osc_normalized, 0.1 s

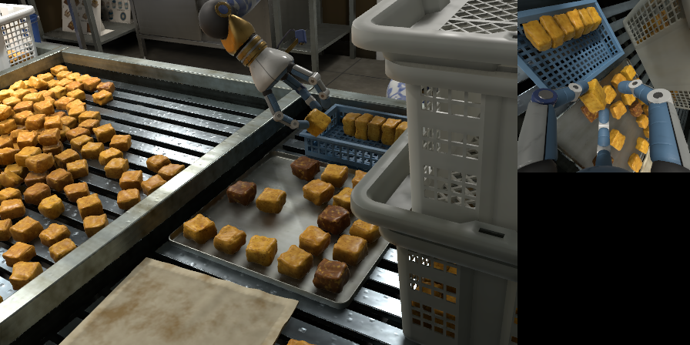R 516 -91 124, -15 70 -70, 88 41 23, 49, tips 0 -34 146, 28 16 146, -27 16 146. Base. Camera 1372 419 590, -68 -52 -51, -56 82 -10

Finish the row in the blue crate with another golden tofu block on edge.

[-0.139, -0.051, -0.005, 0.065, 0.047, -0.030, 0.34, 0.000, 0.000, 0.000, 0.000, 0.000, 0.000, 0.000, 0.000, 0.000, 0.000, 0.000, 0.000]
